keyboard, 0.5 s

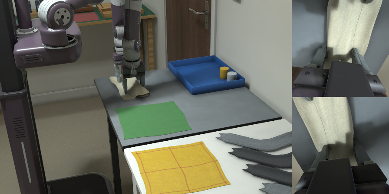R -88 750 1649, -1 99 15, 97 -3 26, 67. L -125 750 1773, 6 99 -13, -96 3 -26, 67. Base. Camera 766, -2 43 90, 100 5 0

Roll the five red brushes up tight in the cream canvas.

R> a6 s2 z13 L> a6 r1 s2 z12
